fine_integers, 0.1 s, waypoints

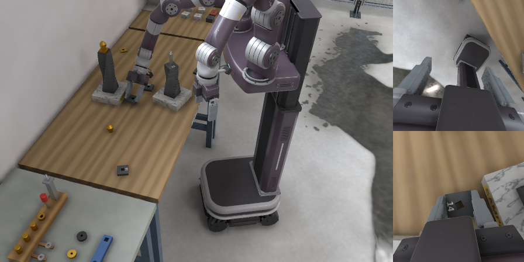R 579 -75 38, 36 57 -74, 85 -52 1, 46. L 303 358 322, 1 0 -100, 29 -96 0, 94. Base. Camera 496 1361 1224, -11 -70 -71, -99 14 2
57907,-7451,3810,-23106,-12956,-8987,4619,30287,35816,32217,31062,4668,94,9400,0,0,0

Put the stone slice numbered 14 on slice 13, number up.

52955,-7435,13811,-19846,-16412,-7659,3751,30213,35819,32236,31089,4581,150,9400,-44,-30,5
